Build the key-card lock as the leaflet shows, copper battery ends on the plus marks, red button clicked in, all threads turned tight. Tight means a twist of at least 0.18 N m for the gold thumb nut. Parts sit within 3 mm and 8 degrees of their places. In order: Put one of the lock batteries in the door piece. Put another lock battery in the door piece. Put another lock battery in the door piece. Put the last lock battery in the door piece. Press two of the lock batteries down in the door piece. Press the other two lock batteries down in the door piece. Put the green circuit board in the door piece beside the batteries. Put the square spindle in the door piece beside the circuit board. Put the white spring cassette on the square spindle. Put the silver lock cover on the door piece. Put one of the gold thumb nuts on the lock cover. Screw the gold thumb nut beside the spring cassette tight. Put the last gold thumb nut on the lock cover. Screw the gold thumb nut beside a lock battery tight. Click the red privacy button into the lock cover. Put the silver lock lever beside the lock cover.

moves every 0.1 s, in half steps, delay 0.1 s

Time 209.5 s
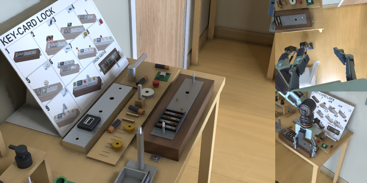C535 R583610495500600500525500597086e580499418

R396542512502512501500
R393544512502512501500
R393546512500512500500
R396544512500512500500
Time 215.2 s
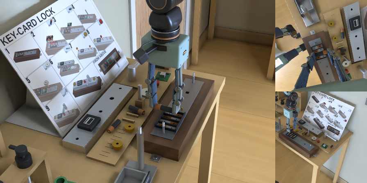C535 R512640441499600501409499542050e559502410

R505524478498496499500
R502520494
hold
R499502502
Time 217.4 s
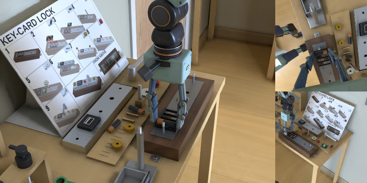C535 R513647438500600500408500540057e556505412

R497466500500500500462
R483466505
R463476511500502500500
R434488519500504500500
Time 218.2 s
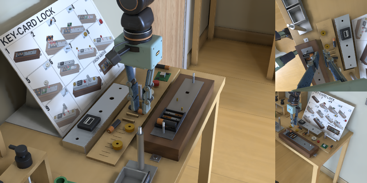C535 R491640444500600500411501545019e546511415

R433524521502506501500
R459540513502504501500
R479552507
R493544502500502503500
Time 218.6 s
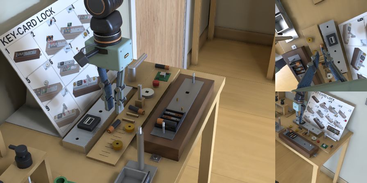C535 R478647448501600500412501548019e537521418

R500526500
R503510500
R500504500
hold
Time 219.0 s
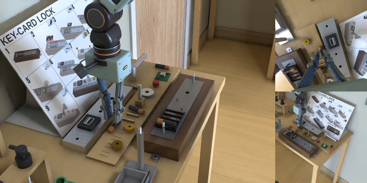C535 R478652448500600500413500549019e536522419

hold
R501512498
R501522498
R500524500
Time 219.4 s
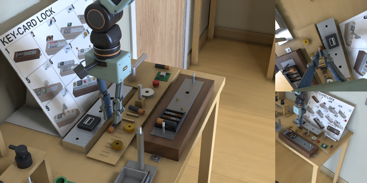C535 R478653448500600500413500549019e535523420

R499520502
R500516500
R500512500
hold
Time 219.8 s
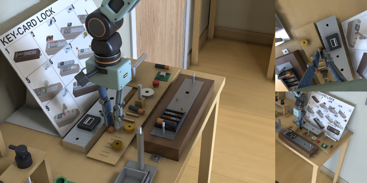C535 R478658448500600500413500549019e533525421

hold
R500500500500500500491
hold
hold
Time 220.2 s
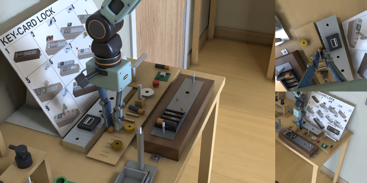C535 R478658448500600500413500549014e533526421

hold
hold
R500500500500500500495
hold
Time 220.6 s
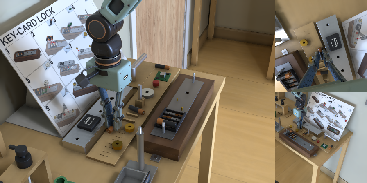C535 R478658448500600500413500549014e533526421

hold
R503482500500502500500
R508462499500506500500e512474482
R526456500500526500500e520464475
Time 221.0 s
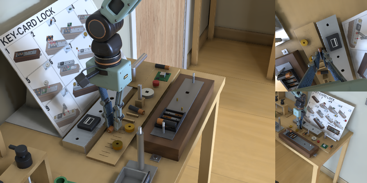C535 R478655448500600500413500550013e535523419

R545462498501550498500e527460473
R567468497500576500500e533456468
R579472496500594500500e534456463
R585474496500602500500
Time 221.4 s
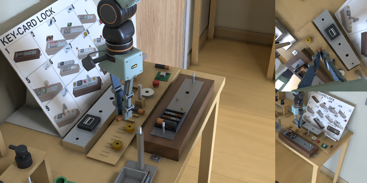C535 R490647448499600500444499583013e542513412

R585474496500604497500
R585474496500602497500
R579478496498592499500
R564494497498564499500
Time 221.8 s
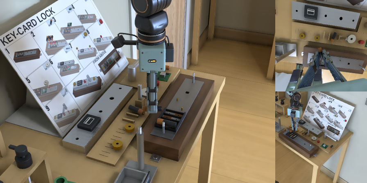C535 R508642447499600501517499599013e550505405

R544510496498534499500
R521518499
R507518501501502498500
R500512500
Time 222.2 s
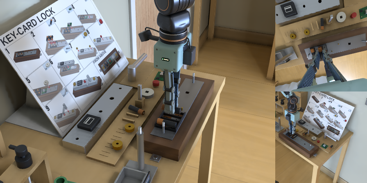C535 R517644446500600500539500592013e551505405

hold
hold
hold
R500504500
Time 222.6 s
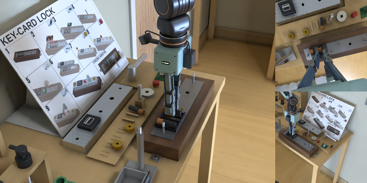C535 R516645446500600500539500592013e550505405

R500510500
R500512500499500502500
R501512498
R502514501
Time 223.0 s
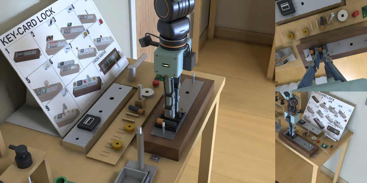C535 R516647446499600500539500592013e549506406

R502516501500500500510
R500510500500500500507
hold
hold
